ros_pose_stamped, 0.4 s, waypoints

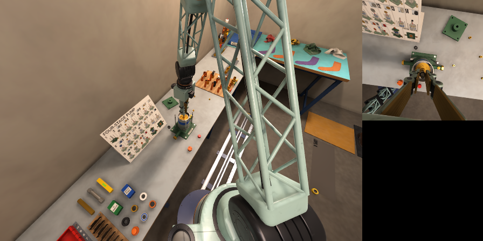R 652 164 1029, -1 0 -100, 82 -58 0, 18. Base. Head -2 55. Camera 52 207 1762, 58 -2 -82, -4 -100 0
pose: {position: {x: 0.6518, y: 0.1642, z: 1.0288}, orientation: {x: -0.888, y: -0.460, z: 0.002, w: 0.001}}
gripper: {position: 0.0184}
base: {forward: 0.0000, left: 0.0000, turn_left: 0.000}
head: {pan: -0.038, tilt: 0.955}

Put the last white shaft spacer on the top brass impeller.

pose: {position: {x: 0.6521, y: 0.1643, z: 0.9980}, orientation: {x: -0.888, y: -0.460, z: 0.001, w: 0.001}}
gripper: {position: 0.0127}
base: {forward: -0.0001, left: 0.0000, turn_left: 0.000}
